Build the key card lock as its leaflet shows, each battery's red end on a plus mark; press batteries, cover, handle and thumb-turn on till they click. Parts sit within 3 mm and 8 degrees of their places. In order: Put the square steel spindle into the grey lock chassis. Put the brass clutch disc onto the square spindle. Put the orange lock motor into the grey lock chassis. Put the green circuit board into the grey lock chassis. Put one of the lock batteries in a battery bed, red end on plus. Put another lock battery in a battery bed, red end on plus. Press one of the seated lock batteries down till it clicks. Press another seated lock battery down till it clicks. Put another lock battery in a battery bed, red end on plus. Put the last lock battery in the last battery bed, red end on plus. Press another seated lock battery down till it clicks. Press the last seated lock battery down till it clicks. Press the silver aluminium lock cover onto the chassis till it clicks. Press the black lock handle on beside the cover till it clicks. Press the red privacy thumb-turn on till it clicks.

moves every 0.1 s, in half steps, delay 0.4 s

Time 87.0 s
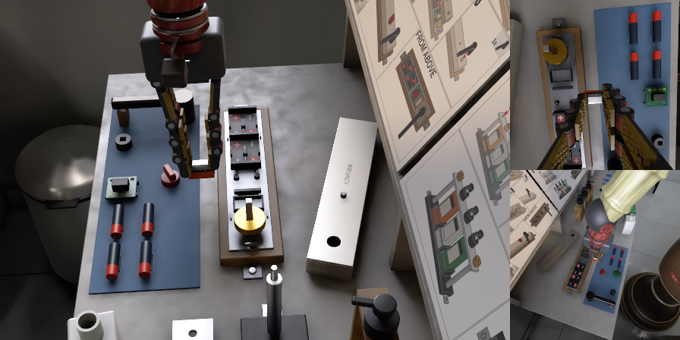C546 R482658408505599485400504497023e420504395

R503500497
hold
hold
hold
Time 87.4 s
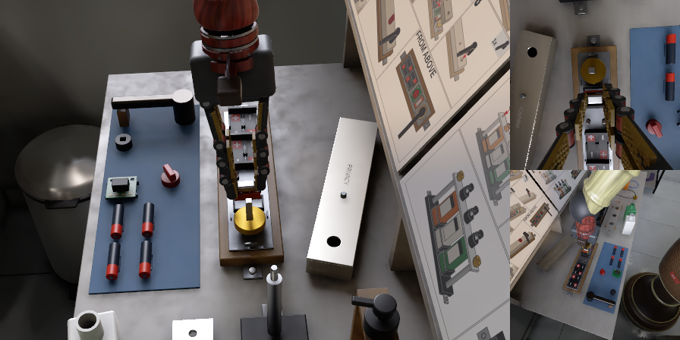C546 R495661402506598482400505495023e428509392

hold
R498496501
R496496502
hold
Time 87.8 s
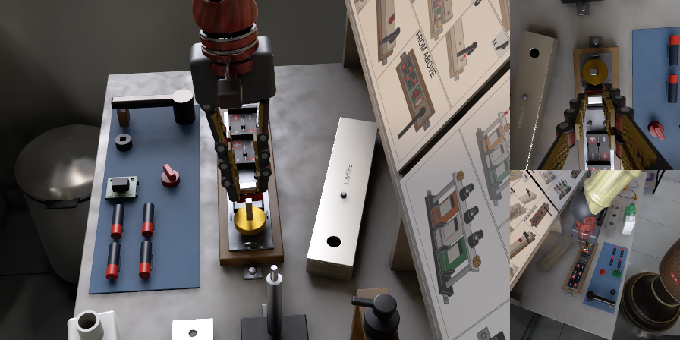C546 R495661402507598482400506494023e428510392

R496496502
hold
hold
hold
hold
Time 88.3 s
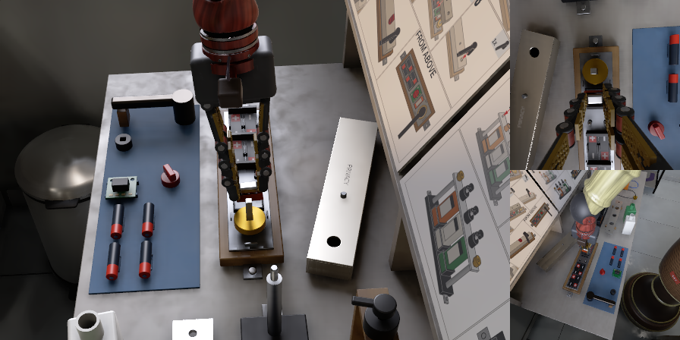C546 R495661402507598482400506494023e428510392

R497498499
R496502500
R496508500
R497510499
R498510501
R493506505
R490500506
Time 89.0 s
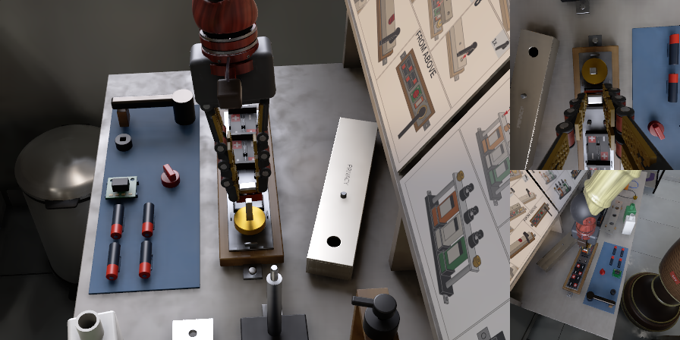C546 R495661402507598482400506494023e428510392

R491500504506500504500
R496500500515500509500
R498504496516500513500
R500506494513500510500
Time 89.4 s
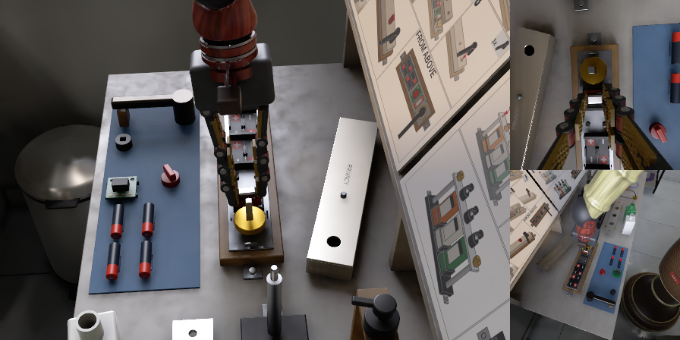C546 R494664402507598481400506494023e429511393

R498506496507500506500
hold
R497496499
hold
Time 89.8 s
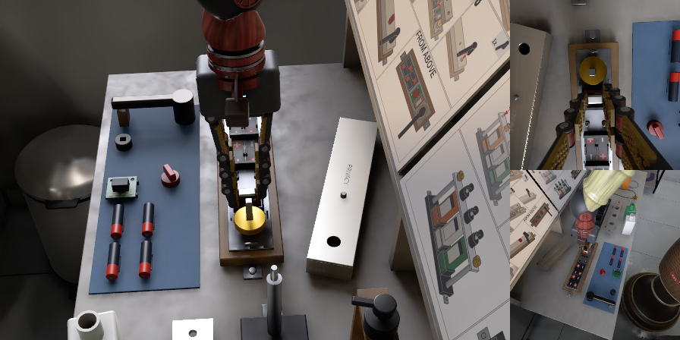C546 R495664402502599489400501494023e431512390

hold
R497496499500500500510
R497496499500500500507
hold
hold
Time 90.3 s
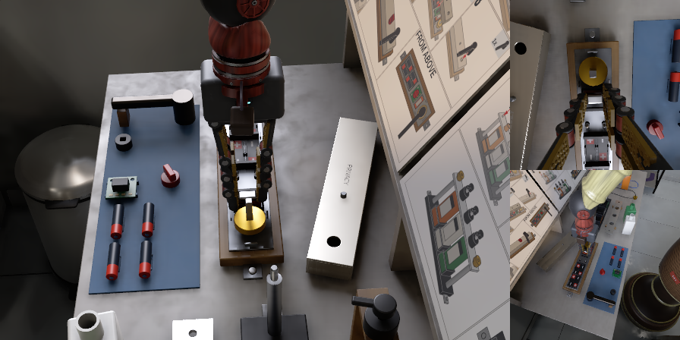C546 R495665402500600491400500494023e432513389

hold
hold
hold
hold
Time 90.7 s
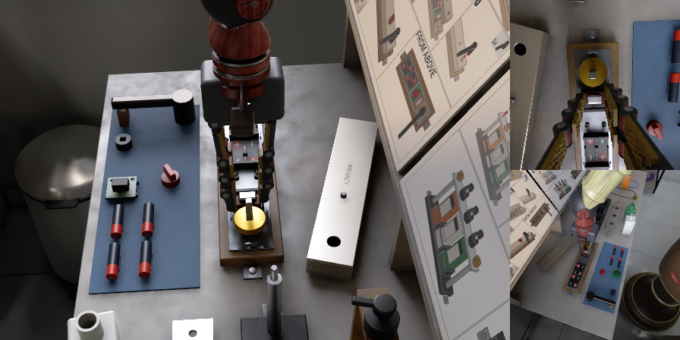C546 R495665401500600491400500494032e432513388

R496472502
R492450501501496497500
R474446506501476493500
R447466509502452488500
R433488515500436485500
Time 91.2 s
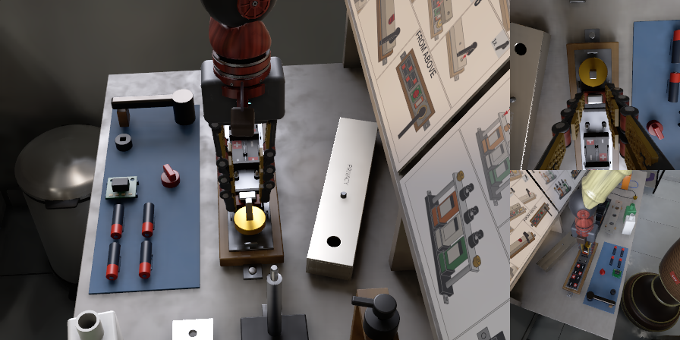C546 R495665401500600491400500494030e432513388

R428498515498432484500
R427504517496430484500
R429504516494430485500
R431506516492432486500e459486510
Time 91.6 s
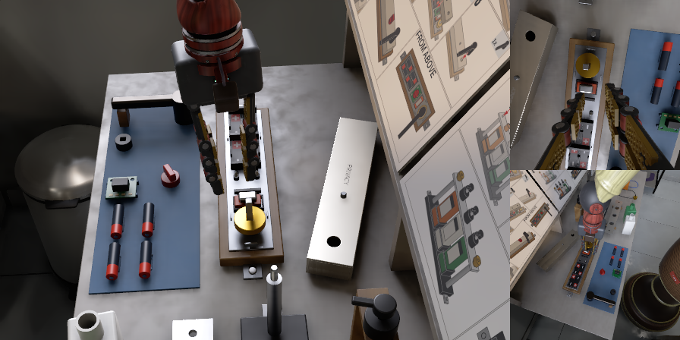C546 R488657403508599493404506473030e424504388

R433504515490436487500
R433506515486436486500
R432506513483434485500
R430512514481432486500
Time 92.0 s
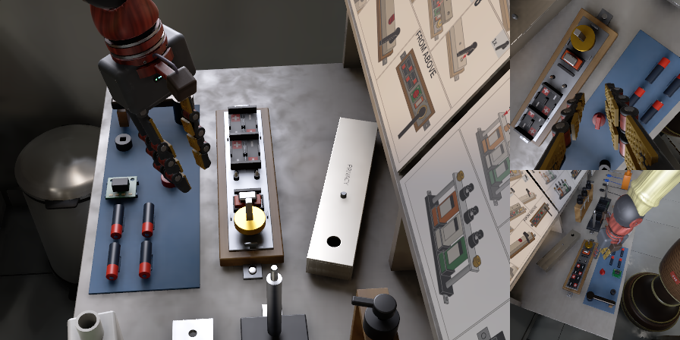C546 R474658406521598497430513430030e414498389

R430516514482434488500
R444518512484446492500e453524496
R462512507489464494500
R482506503494480496500
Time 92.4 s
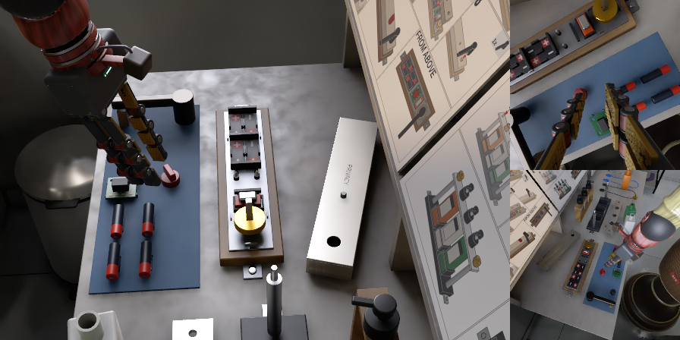C546 R461660409532595500470510405030e398500388

R493500499497492499500
R497498497
hold
hold
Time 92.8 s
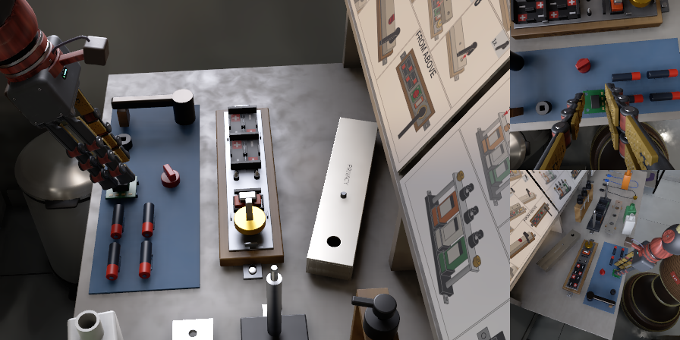C546 R451663412537593502503501400030e386505385

hold
hold
R500496496
hold
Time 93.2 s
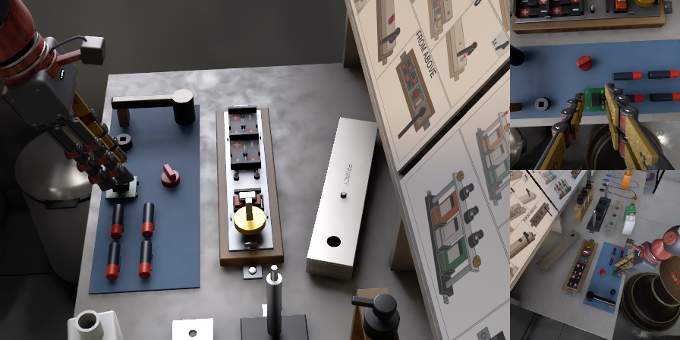C546 R450663411537593502505500400030e384505385

hold
R499502498500500500497
R497520499
R497536499500498500500
R497530497
hold
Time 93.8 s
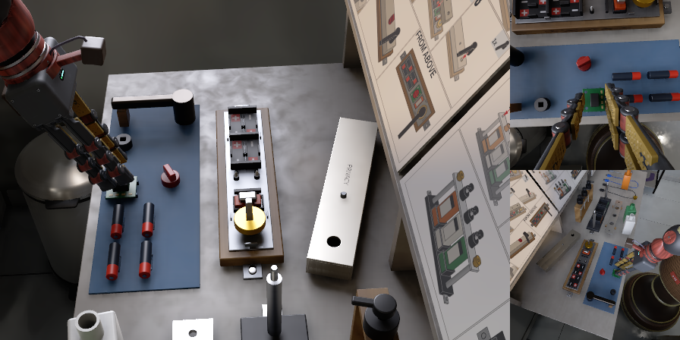C546 R450663411537593502505500400030e385505385

hold
hold
hold
hold
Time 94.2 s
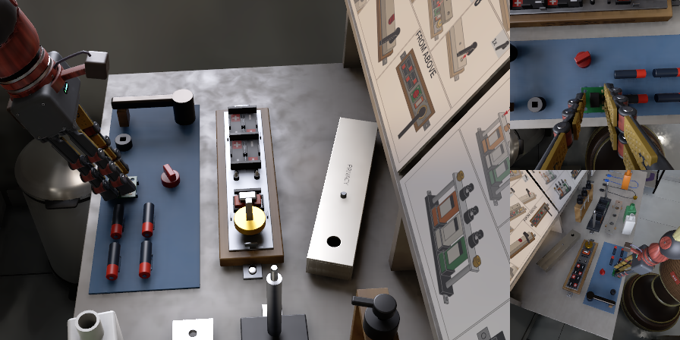C546 R450669411537593502506500400027e385510385

hold
hold
R497498499502500499480
hold
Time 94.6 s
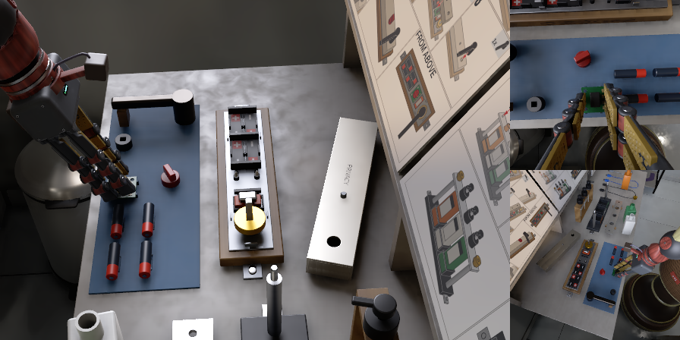C546 R450669411537593502506500400027e385510385

hold
hold
hold
hold
